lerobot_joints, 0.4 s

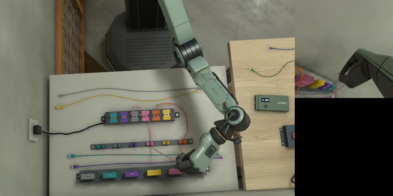R joints -24 49 71 -68 -87 22, 810 70 1079, 10 -70 -70, 83 -33 45, 0, tips 21 47 148, 22 66 149, 8 54 76, -14 48 104. Torso joints 583. Base. Camera 803 -51 2269, -20 1 -98, 5 100 0
{"j1.pos": -23.6, "j2.pos": 49.0, "j3.pos": 70.7, "j4.pos": -68.2, "j5.pos": -86.7, "j6.pos": 22.3, "grip.pos": 0, "thumb_x.pos": 20.8, "thumb_y.pos": 47.3, "thumb_z.pos": 147.6, "index_x.pos": 22.0, "index_y.pos": 66.3, "index_z.pos": 149.2, "middle_x.pos": 8.4, "middle_y.pos": 54.0, "middle_z.pos": 75.7, "ring_x.pos": -14.2, "ring_y.pos": 48.2, "ring_z.pos": 104.3, "t1.pos": 583.1, "forward.pos": 0.0, "left.pos": 0.0, "turn_left.pos": 0.0}

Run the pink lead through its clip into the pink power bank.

{"j1.pos": -24.0, "j2.pos": 49.5, "j3.pos": 57.5, "j4.pos": -71.0, "j5.pos": -77.1, "j6.pos": 7.1, "grip.pos": 0, "thumb_x.pos": 23.0, "thumb_y.pos": 56.9, "thumb_z.pos": 144.6, "index_x.pos": 23.4, "index_y.pos": 56.7, "index_z.pos": 145.9, "middle_x.pos": 8.4, "middle_y.pos": 53.8, "middle_z.pos": 76.3, "ring_x.pos": -14.2, "ring_y.pos": 48.1, "ring_z.pos": 104.3, "t1.pos": 583.1, "forward.pos": -0.1, "left.pos": 0.0, "turn_left.pos": 0.0}
